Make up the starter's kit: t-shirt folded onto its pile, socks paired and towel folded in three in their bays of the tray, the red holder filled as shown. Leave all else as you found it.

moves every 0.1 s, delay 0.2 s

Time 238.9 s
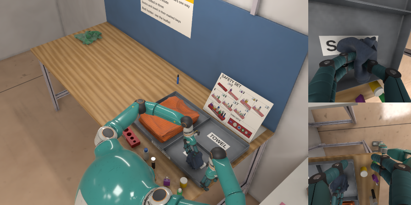C543 R572818448500600500421500439050t500466646i512533647m488532647e578766373 L559855520522593472557464426008t500512643i512487645m488487645e479801570

L495507506492500494500t500483492
L496507506492500494500m500514494
L497505504494500495500
L498503503496500497500
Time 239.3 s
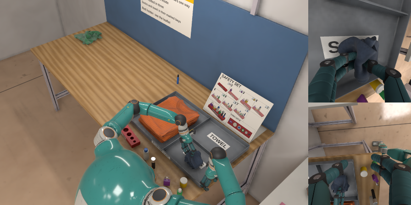C543 R572818448500600500421500439050t500466646i512533647m488532647e578766373 L557857522531586460552450431008t500513643i512488645m488488645e470807574

L499502501
hold
hold
hold
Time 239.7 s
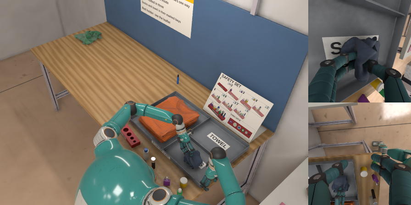C543 R572818448500600500421500439050t500466646i512533647m488532647e578766373 L556858523535582454550443435008t500513644i512488645m488488645e465810575

hold
Lm500514495
L500500501t500488495i500508497m500509497
L499500501t500499500i500499500m500499500
L498500502t500507501i500493501m500493501
L498501502t500511501i500489501m500489501
L498500503t500508501i500492501m500493501
L498500503t500511501i500491500m500492500
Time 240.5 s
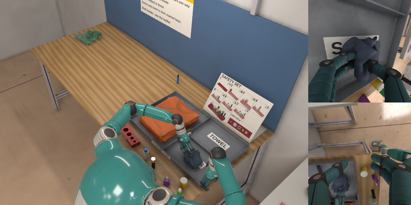C543 R572818448500600500421500439050t500466646i512533647m488532647e578766373 L556858524535582455550443435013t500515644i512485646m488485646e465810576

L498500503i500495500
L497500504t500505500i500495500m500495500
L496499505t500503500i500496500m500496500
L495498506t500502500i500496500m500496500
